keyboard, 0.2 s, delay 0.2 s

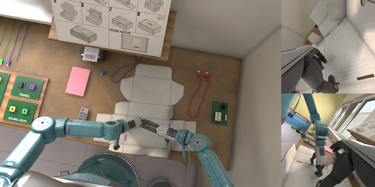R 65 1118 74, -40 91 6, -79 -38 48, 96, tips 15 -23 117, 21 117 118, 4 116 120. L -33 1270 133, -5 98 19, -96 0 -28, 27, tips 16 -18 106, 16 -76 107, 6 -44 74. Base. Camera 1286, 0 98 22, 100 0 0

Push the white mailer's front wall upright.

R> a14 f17 s9 k11 e13 j6 thumb 0 1 1 index 0 -4 2 middle 0 -3 1 L> a1 f9 w1
